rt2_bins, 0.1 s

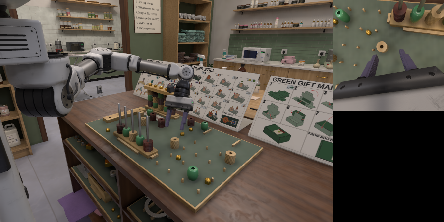R 652 -63 91, -47 -18 -87, -36 93 0, 56. Base. Camera 137 -560 431, 64 68 -36, 73 -69 1

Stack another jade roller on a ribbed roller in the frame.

0 143 127 128 128 129 142 125 128 128 128
